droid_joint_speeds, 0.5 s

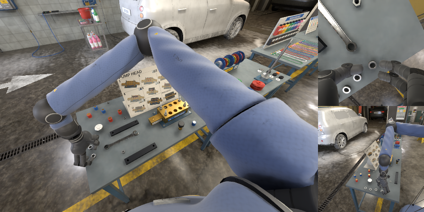R joints 97 -9 -109 107 -69 1 49, 494 260 26, 0 0 -100, -92 40 0, 36, tips 0 -30 159, 15 29 160, -15 28 160. Torso joints 719. Base. Head -15 46. Camera 134 -22 696, 67 -18 -72, -26 -97 0

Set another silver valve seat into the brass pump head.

[-0.05, -0.01, -0.05, -0.03, 0.02, -0.05, -0.02, 0.76, 0.000, 0.000, 0.000, 0.000, 0.000, 0.000, 0.000, 0.000, 0.000, 0.000, 0.000, 0.000, 0.000, 0.00, 0.00]
